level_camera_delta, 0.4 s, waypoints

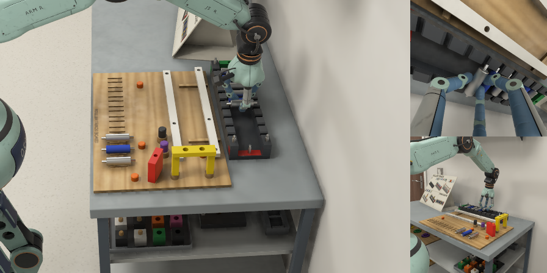R 156 1027 1419, -2 99 15, -12 -15 98, 19, tips 0 -21 147, 12 10 144, -12 10 144. Base. Camera 1951, 4 63 78, 100 -6 0

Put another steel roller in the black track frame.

R499519500500500500485t500509495i497495498m503494498 B500500500
